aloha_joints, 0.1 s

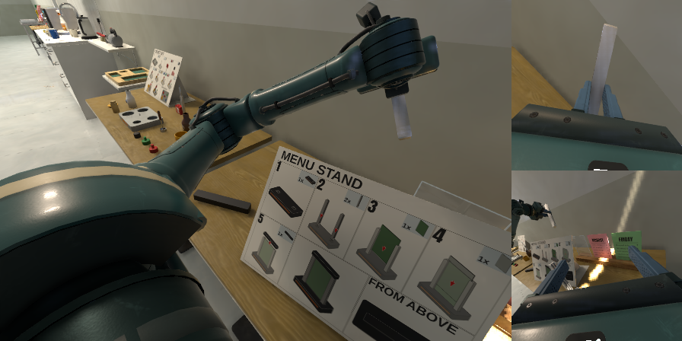R joints -28 21 72 137 -62 74 -37, 281 -364 295, 83 55 -7, 55 -83 -5, 110. L joints 79 42 -54 110 22 -93 -92, 601 249 407, 91 27 -32, 39 -80 45, 22. Torso joints 331. Base. Head 50 37. Camera 86 67 524, 52 61 -60, 76 -65 0
[1.385, 0.733, -0.943, 1.925, 0.383, -1.622, -1.608, 0.20, -0.486, 0.372, 1.259, 2.394, -1.089, 1.292, -0.648, 1.00, 0.331, 0.000, 0.000, 0.000, 0.866, 0.639]

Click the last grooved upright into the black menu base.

[1.424, 0.677, -0.984, 1.971, 0.319, -1.592, -1.643, 0.00, -0.486, 0.372, 1.259, 2.393, -1.089, 1.292, -0.648, 1.00, 0.331, 0.000, 0.000, 0.000, 0.866, 0.639]
